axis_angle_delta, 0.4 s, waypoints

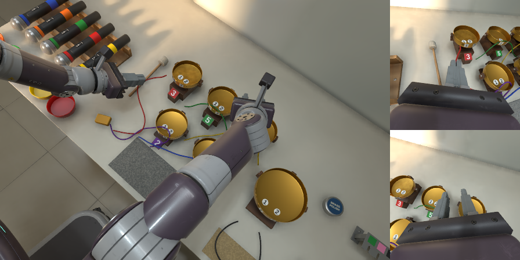R 789 -104 189, 71 30 -64, 52 -84 17, 30. L 632 195 103, 83 -19 -53, -22 -97 1, 1. Camera 401 -199 749, 34 22 -91, 71 -69 10

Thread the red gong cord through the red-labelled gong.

right position: -0.4 0.4 -0.3; rotation: -0.55 -0.29 0.78 3.2
left position: 0.3 0.0 -0.3; rotation: 0.30 -0.50 0.81 0.5; gripper: 0.0
